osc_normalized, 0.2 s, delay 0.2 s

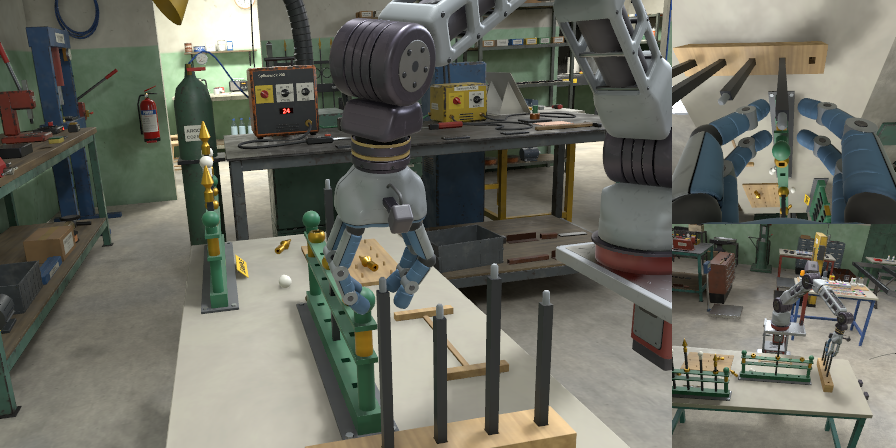R 857 302 253, 1 -17 -99, 100 0 1, 27, tips 18 -21 146, 18 22 146, -18 21 146, -18 -21 147. Base. Camera 1014 917 505, -18 -95 -26, -98 20 -5

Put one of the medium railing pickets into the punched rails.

[0.000, 0.000, 0.000, 0.000, 0.000, 0.000, 0.76, 0.000, 0.009, 0.000, 0.000, -0.007, 0.000, 0.000, -0.006, 0.000, 0.000, 0.010, 0.000, 0.000, 0.000, 0.000]
